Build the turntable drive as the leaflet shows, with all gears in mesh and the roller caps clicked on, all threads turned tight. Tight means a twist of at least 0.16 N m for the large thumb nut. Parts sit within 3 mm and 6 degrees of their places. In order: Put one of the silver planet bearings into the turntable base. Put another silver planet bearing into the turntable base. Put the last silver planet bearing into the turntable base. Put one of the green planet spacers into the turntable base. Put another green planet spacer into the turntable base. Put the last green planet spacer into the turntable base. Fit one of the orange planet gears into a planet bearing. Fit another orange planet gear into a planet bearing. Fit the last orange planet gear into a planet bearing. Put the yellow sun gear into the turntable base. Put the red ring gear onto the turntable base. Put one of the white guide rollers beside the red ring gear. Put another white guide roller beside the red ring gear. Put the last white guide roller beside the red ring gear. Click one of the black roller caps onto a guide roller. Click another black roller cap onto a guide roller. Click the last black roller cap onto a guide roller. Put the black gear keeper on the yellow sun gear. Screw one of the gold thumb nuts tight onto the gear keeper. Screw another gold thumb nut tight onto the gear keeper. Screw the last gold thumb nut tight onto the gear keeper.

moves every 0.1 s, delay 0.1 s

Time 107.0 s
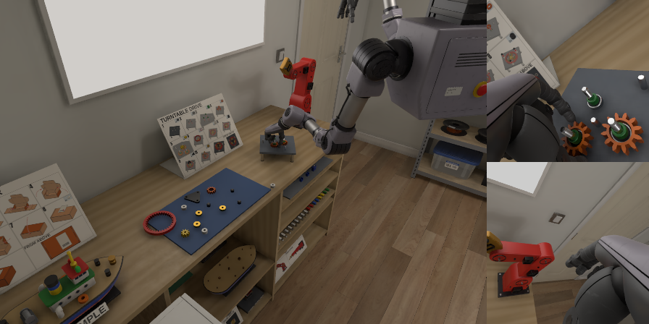C533 R615562640500600500483500599096t515488623i526605624m505606625r484606622l460602603e658576580 L539704605500600500578500437028t515483624i523424626m505456573r489460565l473462558e585650512

L500482500
L500476500
L497474497t500502500i500498500
L493476492499499500500
L484484483499497500500
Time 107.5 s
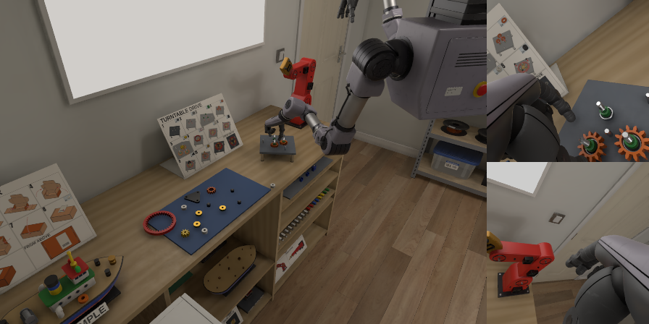C533 R615562640500600500483500599096t515488623i526605624m505606625r484606622l460602603e658576580 L538693604500600500578500437028t515483624i523423626m505457574r489460566l473462559e585650512

L472492472500495500500
L464498464500494500500
L460501460500494500500
L458503458500494500500
L458505457500494500500
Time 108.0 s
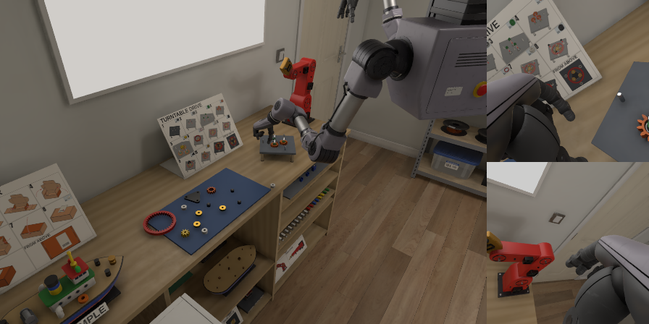C533 R615562640500600500483500599096t515488623i526605624m505606625r484606622l460602603e658576580 L521690587500600500583500445030t515484624i523423626m505457574r489460566l473462559e571650498

L459508457500493500500
L458511457500493500500
L459513458500494500500
L460514459500494500500
L459515458500493500500
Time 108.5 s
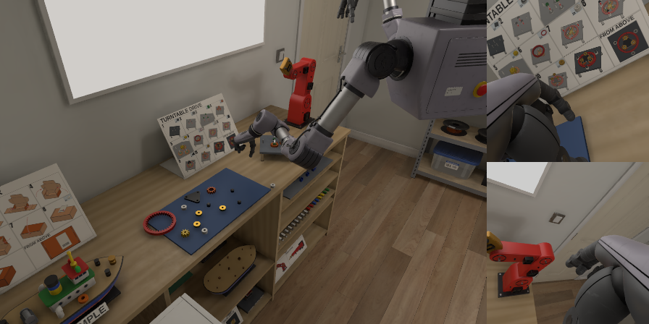C533 R615562640500600500483500599096t515488623i526605624m505606625r484606622l460602603e658576580 L499695564500600500589500455030t515484624i523423626m505457574r489460566l473462559e550640477

L459515458500493500500
L459515459500494500500
L459516458500494500500
L460515459500494501500
L462514460500494501500
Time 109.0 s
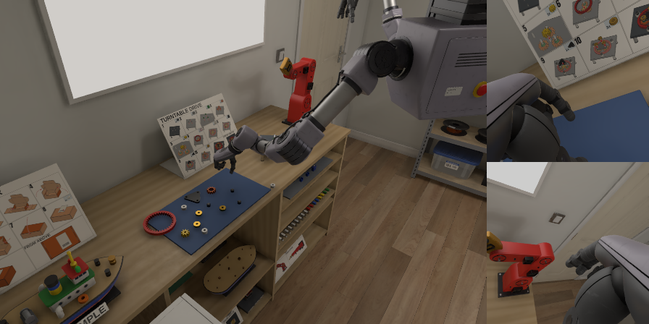C533 R615562640500600500483500599096t515488623i526605624m505606625r484606622l460602603e658576580 L476704542500600500594500466030t515484624i523422626m505457574r489460566l473462559e537628466

L469511468500495500500
L477508477500496500500
L486505486
L494503494499499501500
hold
